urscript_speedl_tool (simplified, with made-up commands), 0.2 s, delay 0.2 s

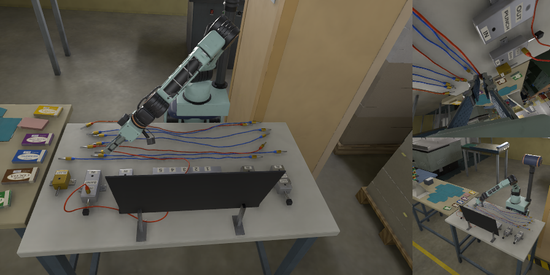R -299 772 738, -65 76 -3, -11 -13 -99, 10. Base. Camera 1809, 6 68 73, 100 -9 0

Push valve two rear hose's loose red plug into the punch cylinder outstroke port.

speedl(in_tool([-0.048, 0.052, -0.115, 0.08, 0.53, 0.44]), a=5)
rq_move(255)
set_base([0.000, 0.000, 0.00])
